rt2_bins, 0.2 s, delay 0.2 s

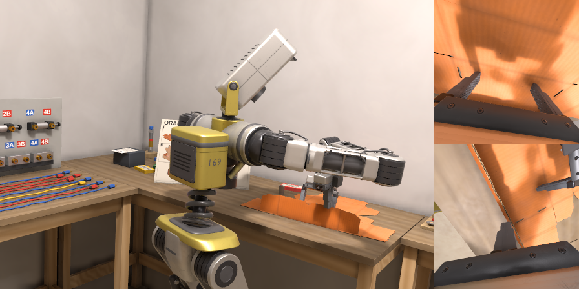R 378 -154 86, 15 4 -99, 98 13 15, 0. L 470 -30 17, -32 -12 -94, 34 -94 0, 108. Base. Camera -888 -1147 538, 60 78 -17, 80 -60 7

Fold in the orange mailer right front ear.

0 120 108 122 127 137 104 255 128 128 128 128 128 128 4 128 128 128
